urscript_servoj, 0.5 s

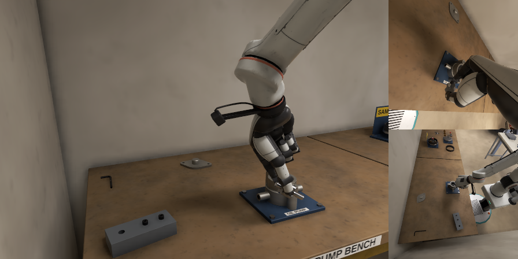R joints 1 2 127 -52 53 29, 473 -100 106, -40 -21 -89, 85 -45 -28, 11, tips 22 41 176, 22 81 179, 9 64 89, -14 61 79, -31 59 72. Torso joints 518. Base. Camera 64 348 399, 85 -45 -26, -47 -88 -3
servoj([0.0123, 0.0328, 2.2161, -0.9049, 0.9218, 0.5045])
rq_move(235)
set_thumb([0.022, 0.041, 0.176])
set_index([0.022, 0.081, 0.179])
set_middle([0.009, 0.064, 0.089])
set_ring([-0.014, 0.061, 0.079])
set_little([-0.031, 0.059, 0.072])
set_torso([0.518])
set_base([0.000, 0.000, 0.0000])

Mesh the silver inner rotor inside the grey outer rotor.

servoj([0.2774, 0.0250, 2.0767, -0.2907, 0.9151, -0.3242])
rq_move(254)
set_thumb([0.024, 0.061, 0.171])
set_index([0.026, 0.061, 0.172])
set_middle([0.009, 0.064, 0.088])
set_ring([-0.014, 0.060, 0.079])
set_little([-0.030, 0.059, 0.073])
set_base([0.000, 0.000, -0.0001])
